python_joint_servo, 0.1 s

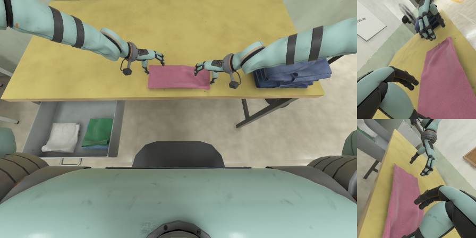R joints 99 65 -116 114 47 -7 48, 473 -115 874, 8 16 -98, 49 86 17, 68, tips 13 -1 104, 18 79 105, 3 79 105. L joints 109 54 -130 100 58 8 39, 528 108 874, 8 -16 -98, -48 86 -18, 68, tips 13 1 104, 18 -80 105, 3 -79 105. Torso joints 227. Base. Head 0 63. Camera 128 0 1322, 32 0 -95, 0 -100 0
right.servo_j([1.736, 1.141, -2.019, 1.995, 0.824, -0.123, 0.842])
right.gripper.move(0.068)
right.move_thumb(0.013, -0.001, 0.104)
right.move_index(0.018, 0.079, 0.105)
right.move_middle(0.003, 0.079, 0.105)
left.servo_j([1.910, 0.940, -2.261, 1.752, 1.014, 0.144, 0.682])
left.gripper.move(0.068)
left.move_thumb(0.013, 0.001, 0.104)
left.move_index(0.018, -0.080, 0.105)
left.move_middle(0.003, -0.079, 0.105)
torso.move(0.227)
base.move(0.000, 0.000, 0.000)
head.move(-0.001, 1.100)

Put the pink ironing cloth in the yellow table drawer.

right.servo_j([1.938, 1.010, -2.268, 1.920, 0.844, 0.084, 0.778])
right.move_index(0.018, 0.080, 0.105)
left.servo_j([2.039, 0.776, -2.477, 1.639, 0.873, 0.384, 0.779])
left.move_middle(0.003, -0.080, 0.105)
head.move(-0.002, 1.099)
